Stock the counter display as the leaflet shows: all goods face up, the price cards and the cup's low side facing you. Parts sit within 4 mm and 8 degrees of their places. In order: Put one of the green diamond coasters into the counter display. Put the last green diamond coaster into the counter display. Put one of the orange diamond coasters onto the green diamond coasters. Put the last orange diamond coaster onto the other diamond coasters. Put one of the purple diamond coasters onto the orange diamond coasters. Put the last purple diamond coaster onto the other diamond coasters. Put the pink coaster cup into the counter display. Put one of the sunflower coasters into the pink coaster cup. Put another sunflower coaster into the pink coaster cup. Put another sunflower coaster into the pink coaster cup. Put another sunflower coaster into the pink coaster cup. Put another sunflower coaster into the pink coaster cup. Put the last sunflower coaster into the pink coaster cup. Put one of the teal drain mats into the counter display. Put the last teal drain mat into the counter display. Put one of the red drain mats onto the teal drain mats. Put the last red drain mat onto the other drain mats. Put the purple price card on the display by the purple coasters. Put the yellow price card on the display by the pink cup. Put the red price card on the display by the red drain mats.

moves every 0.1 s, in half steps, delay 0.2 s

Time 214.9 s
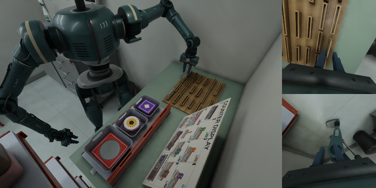C545 R373739370532591525456491589030e340616353 L574651449500600500421500562024e535563505

L500546500
L498538501
L498522501
hold
hold
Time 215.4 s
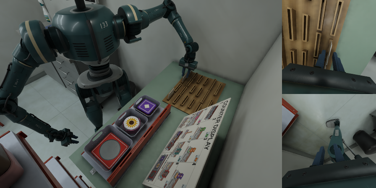C545 R373739370532591525456491589030e340616353 L574661449499600500422500562024e539563502

hold
L500500500500500500476
hold
hold
hold
hold
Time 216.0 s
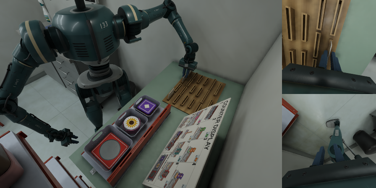C545 R373739370532591525456491589030e340616353 L574661449499600500422500562003e539563502

hold
L499482498e489504511
L497452497
L489430481
L472426455498500501500
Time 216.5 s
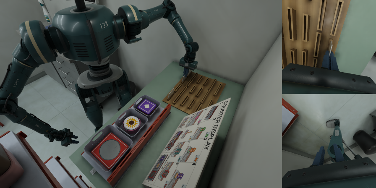C545 R373739370532591525456491589030e340616353 L574656449500600500422500562001e537564504

L458442428497500503500
L447466411497500503500e531510474
L444482402497500503500e543516460
L443488400495500504500e549514449
L441488400495500504500
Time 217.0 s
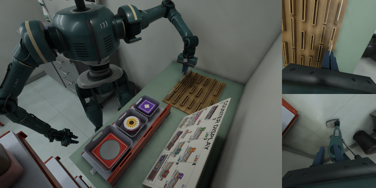C545 R373739370532591525456491589030e340616353 L563644430498600497422500562001e541564500

L441488400495500504500
L441488400
L441488400497500503500
L444488402495500504500
L443486400
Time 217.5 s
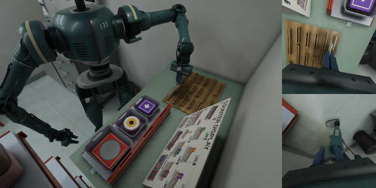C545 R373739370532591525456491589030e340616353 L547640404495600495422499562001e555567480

L441486400494500502500
L441488400494500502500e527500391
L443488404495500504500
L445486405495500504500
L452490418
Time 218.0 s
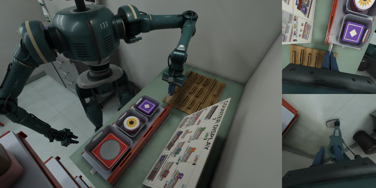C545 R373739370532591525456491589030e340616353 L532637378493599491422500562001e564568452

L463492437496500501500
L477494462
L490498485
hold
hold
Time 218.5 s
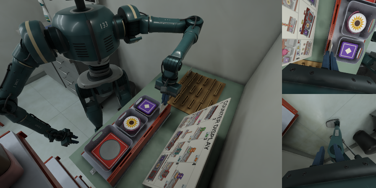C545 R373739370532591525456491589030e340616353 L523635364491599489422500562001e564568436

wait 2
L503510503
L506520504
L508524505499500503500
L508522504
L503520503
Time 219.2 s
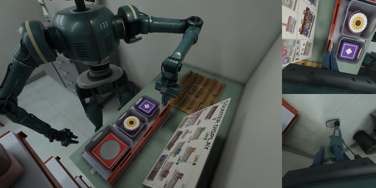C545 R373739370532591525456491589030e340616353 L524638364491599489422500562001e564569437

L501520502
L501516502
L503512503
L501512502503498497500
L499514498509498495500
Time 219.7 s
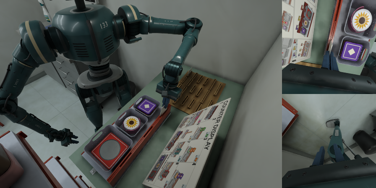C545 R373739370532591525456491589030e340616353 L525643365490599488422499562001e564571438

L496518495515500490500
L495518493518500485500
L496512495513500489500
hold
hold
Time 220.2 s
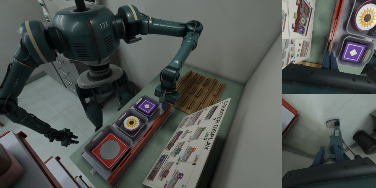C545 R373739370532591525456491589030e340616353 L524647364499600499421500562001e562572428

hold
L500500500498500501523
hold
hold
hold
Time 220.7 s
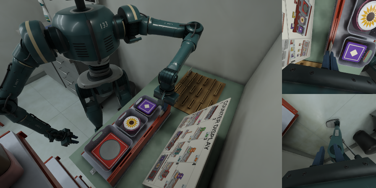C545 R373739370532591525456491589030e340616353 L524647364499600499421500562007e562572428

hold
hold
L501484502
L504454509e505472513
L512446532e508472538
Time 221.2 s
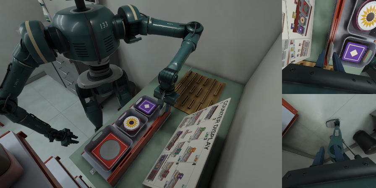C545 R373739370532591525456491589030e340616353 L524647364499600499421500562024e562572428

L525462567e512480577
L537490593502500499500
L543512602
L543524602
L543528603
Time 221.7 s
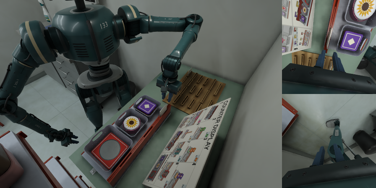C545 R373739371532591525456491589030e340616353 L530638379499600499421500562024e564568449

L541528602502500499500
L539528597
L531532576
L520540548
L510536520
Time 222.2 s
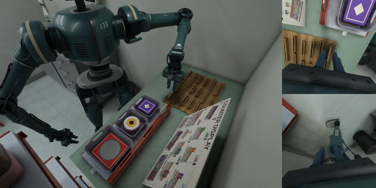C545 R373739370532591525456491589030e340616353 L541646405499600499421500562024e557568477

L504518505
hold
hold
hold
hold
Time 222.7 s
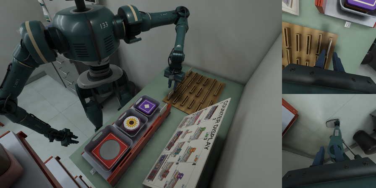C545 R373739370532591525456491589030e340616353 L543651409499600500421500562024e556568479

L500522500
L501542502
L501548502
L503540501
L500522500
L500508500
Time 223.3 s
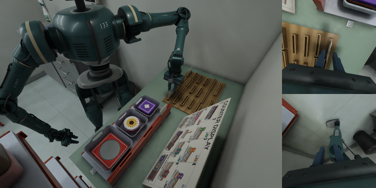C545 R373739370532591525456491589030e340616353 L543659409499600500421500562024e558569475

hold
hold
L500500500500500500476
hold
hold
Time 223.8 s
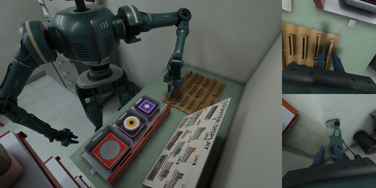C545 R373739370532591525456491589030e340616353 L543661409499600500421500562024e558569474

hold
hold
hold
L500494500
L500470500
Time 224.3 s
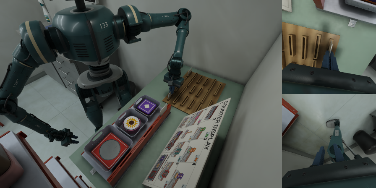C545 R373739370532591525456491589030e340616353 L543661409500600500421500562001e558569474

L496442495
L487422477
L475418456499500503500
L465432434
L457448420497500503500e529498419
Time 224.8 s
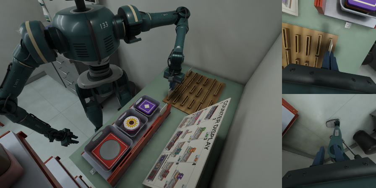C545 R373739371532591525456491589030e340616353 L541648406499600499421500562001e558568476

L452456411495500504500e528494404
L451460409495500504500e522490400
L449462410497500503500
L451460409494502502500
L452460411495500504500
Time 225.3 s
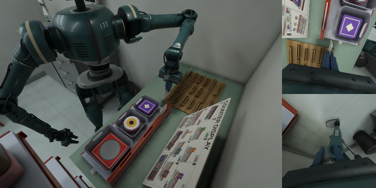C545 R373739371532591525456491589030e340616353 L529635385497600497421499562001e564566451

L450460412495500504500
L450460412495500504500
L451460409495500504500
L451460409495500504500
L452464411494500502500e470478415
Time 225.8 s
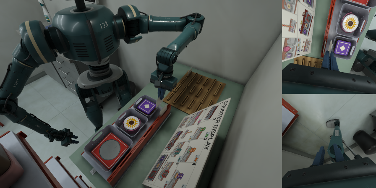C545 R373739370532591525456491589030e340616353 L516624361494600493421499562001e562563425

L452486413494500502500
L454516419
L469554445497500503500
L486578473
L497576493
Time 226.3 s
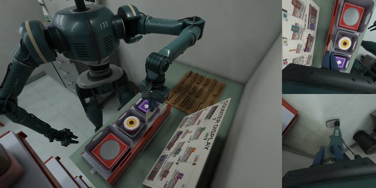C545 R373739370532591525456491589030e340616353 L503621339492599490421500562001e553563405

L502556499
L500530500
hold
hold
hold
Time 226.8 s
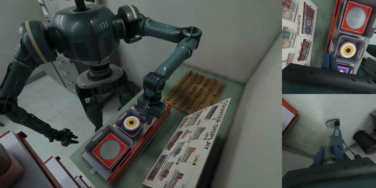C545 R373739370532591525456491589030e340616353 L502636337491599489421499562001e552569403

L505516502
L507532502499500498500
L505534502
L501526502
L501516502
